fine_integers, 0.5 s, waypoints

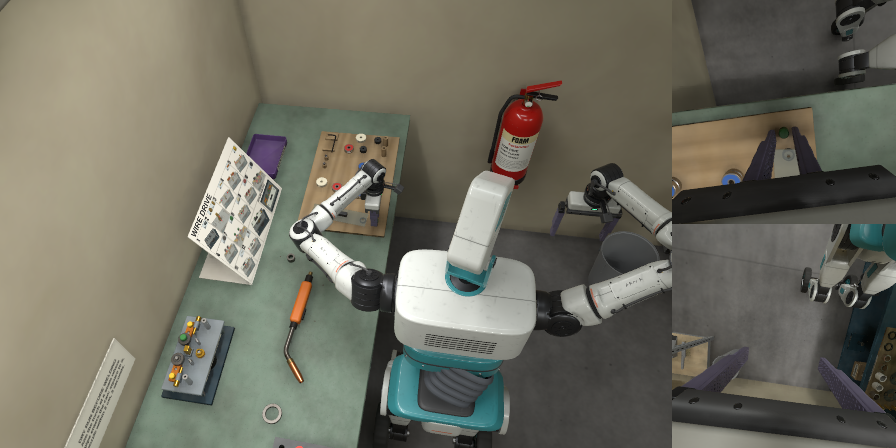R 382 -336 219, 0 0 -100, 0 100 0, 128. L 493 288 31, 0 0 -100, -100 -1 0, 30. Base. Camera -615 115 1600, 56 16 -82, 18 -98 -7
38182,-33557,21873,5,31413,1,12800,49253,28842,3071,-22275,22142,31,2981,0,0,0

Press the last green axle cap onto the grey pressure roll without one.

38189,-33573,21868,4,31414,0,12800,49281,28865,2634,-22255,22190,-32,0,55,0,0
